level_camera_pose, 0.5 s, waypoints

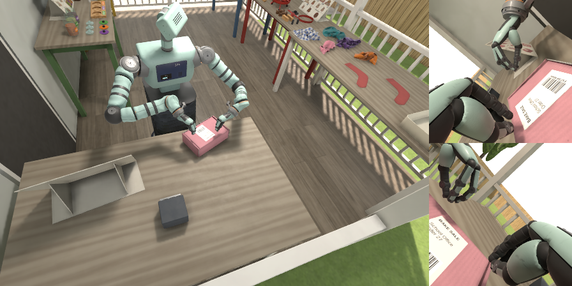R -54 907 769, 30 92 -27, 68 -40 -62, 0, tips 12 39 101, 18 45 105, 3 46 104. L 88 917 813, -30 91 -30, 66 42 62, 4, tips 11 -32 104, 18 -46 107, 3 -50 106. Base. Camera 1839, 6 79 61, 100 -7 0
R486727442530592473568460438000t500500500i500500500m500500500 L522729453470591470566542562004t500500500i500500500m500500500 B500500500

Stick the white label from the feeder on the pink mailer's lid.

R481706457524596489588473460030t501478503i499515500m500514501 L547720465469591471566542562029t502513501i499486499m500490500
